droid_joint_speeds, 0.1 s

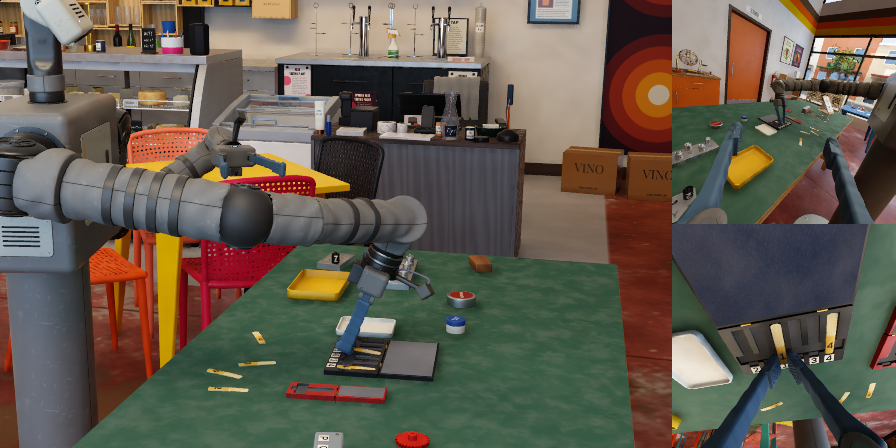R joints 82 9 -96 56 -112 113 17, 557 -37 24, -36 4 -93, -13 -99 0, 10. L joints -18 42 58 101 -88 122 -100, 324 474 245, 46 -89 -7, -88 -46 5, 124. Camera 608 -1700 659, -4 97 -24, 100 4 0

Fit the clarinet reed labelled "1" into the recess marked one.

[0.00, 0.00, 0.00, 0.00, 0.00, 0.00, 0.00, 0.88, 0.00, 0.00, 0.00, 0.00, 0.00, 0.00, 0.00, 0.00]
